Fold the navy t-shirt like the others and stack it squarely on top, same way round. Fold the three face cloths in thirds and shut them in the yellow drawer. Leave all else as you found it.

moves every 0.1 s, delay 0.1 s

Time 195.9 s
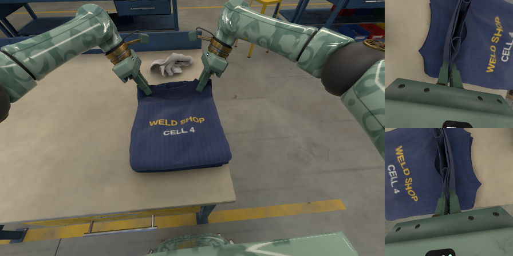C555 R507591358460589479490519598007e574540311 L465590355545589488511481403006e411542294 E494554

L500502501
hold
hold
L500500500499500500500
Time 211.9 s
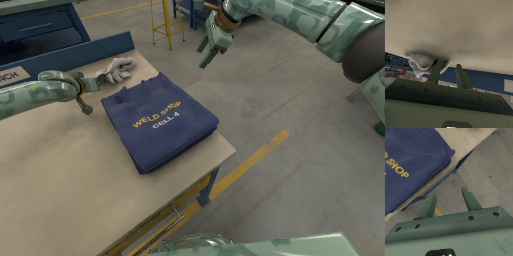C555 R509573377455588518489474596060e579532311 L399601379485560579402500481033e382548271 E494554

L500503503501503500500
L500503502501502500500
L500503503501502500500
L499503504500502500500
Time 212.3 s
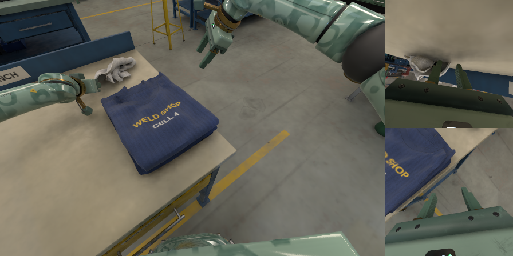C555 R509573377455588518489474596060e579532311 L398603381488558580401500485033e383549272 E494554

L499501504
L500499505
L499499505
L499500505
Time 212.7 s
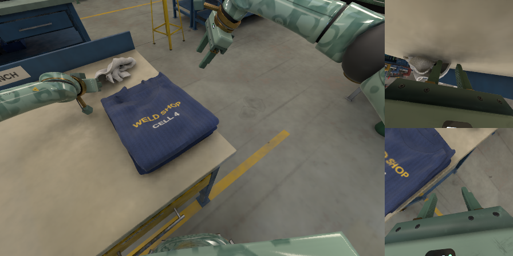C555 R509573377455588518489474596060e579532311 L398604383489559580401500485033e384549273 E494554

L499500505
L500499505
L499499505
L499499505
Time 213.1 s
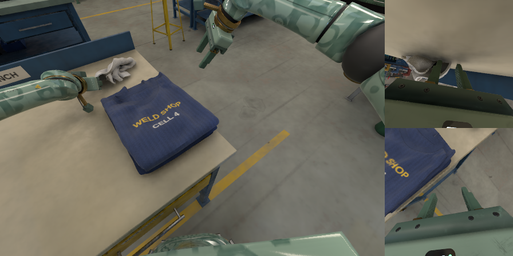C555 R509573377455588518489474596060e579532311 L398604386489559580401500486033e386549275 E494554

L499499505
L500499505
L499500505
L500500505
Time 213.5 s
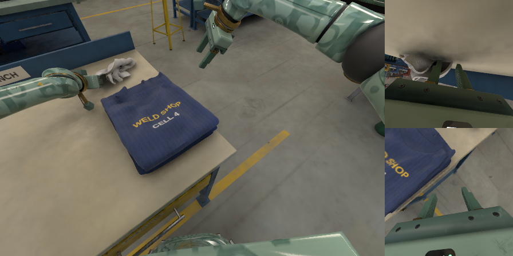C555 R509573377455588518489474596060e579532311 L397604388489559580401501485033e388549277 E494554

L500499505
L499499504
L499500505
L499500505
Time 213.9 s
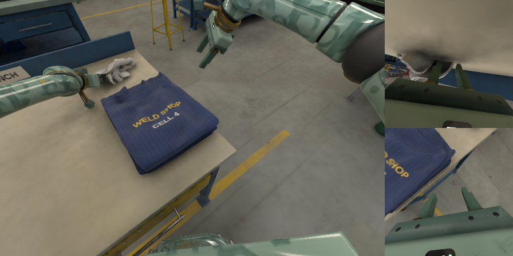C555 R509573377455588518489474596060e579532311 L397604391489559580401501486033e390549279 E494554

L499500505
L499499505
L500499505
L500499504
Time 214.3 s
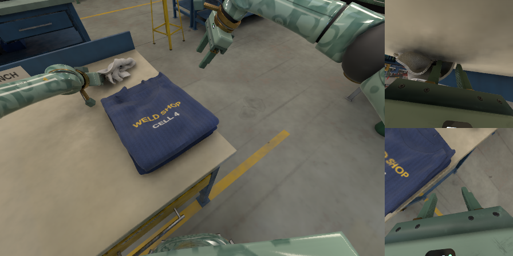C555 R509573377455588518489474596060e579532311 L397604393489559580401501485033e392549281 E494554

L500499502
hold
hold
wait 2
L499499499500500500492
